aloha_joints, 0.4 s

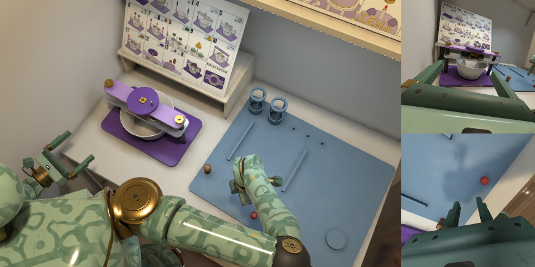R joints 87 133 -118 129 -128 71 77, 104 -514 910, 0 0 -100, -99 12 0, 38. L joints -4 3 -26 110 88 -42 116, 390 -64 979, 48 -88 4, -88 -48 -1, 110. Torso joints 375. Base. Camera -190 -333 2025, 43 -9 -90, -29 -96 -4
[-0.061, 0.048, -0.450, 1.928, 1.538, -0.740, 2.031, 1.00, 1.515, 2.322, -2.061, 2.260, -2.235, 1.237, 1.345, 0.34, 0.375, 0.000, 0.000, 0.000]

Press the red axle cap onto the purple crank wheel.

[-0.062, 0.048, -0.450, 1.927, 1.540, -0.740, 2.029, 1.00, 1.400, 2.357, -2.174, 2.157, -2.148, 0.958, 1.304, 0.34, 0.375, 0.000, 0.000, 0.000]
